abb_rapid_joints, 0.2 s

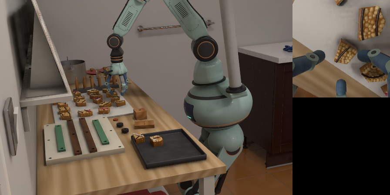R joints 12 19 120 3 35 61, 393 -80 934, 0 1 -100, 26 -97 -1, 58, tips 0 -37 146, 32 18 147, -32 18 147. Torso joints 284. Base. Camera 566 1704 1418, -16 -95 -28, -98 19 -6
MoveAbsJ [11.5,18.8,119.7,3.4,34.5,60.7], vmax, fine, tool0;
g_MoveTo 57.8;
Set_thumb [0.0,-36.7,146.4];
Set_index [32.2,18.2,146.7];
Set_middle [-32.0,18.4,146.8];
Set_torso [284.0];
Set_base [0.0,0.0,0.0];

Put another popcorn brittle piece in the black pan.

MoveAbsJ [17.4,21.9,115.6,2.8,35.9,56.9], vmax, fine, tool0;
g_MoveTo 57.3;
Set_thumb [0.0,-36.0,146.4];
Set_index [32.9,18.4,146.7];
Set_middle [-32.1,18.6,146.8];
Set_base [-0.1,-0.1,0.0];
